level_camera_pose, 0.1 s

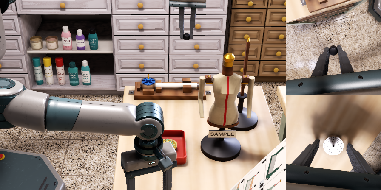R 2 903 862, 0 100 0, -95 0 -31, 80. L 150 780 1576, 0 100 0, -99 0 15, 24. Camera 924, -1 55 83, 100 2 0
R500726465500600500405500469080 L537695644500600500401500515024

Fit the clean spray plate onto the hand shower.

R500727465500600500405500469080 L537695644500600500401500515000
